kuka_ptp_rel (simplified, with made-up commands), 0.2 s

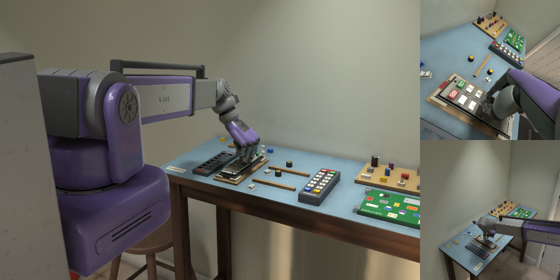R joints -11 79 145 -28 -80 110, 689 47 44, 12 17 -98, -1 -99 -17, 0, tips 15 35 122, 16 63 122, 7 33 70, -8 28 64, -17 31 56. Torso joints 681. Base. Camera -411 -571 559, 78 53 -34, 55 -83 -3

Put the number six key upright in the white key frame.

SET_ring({ring_x 0.1, ring_y 0.0, ring_z -1.8})
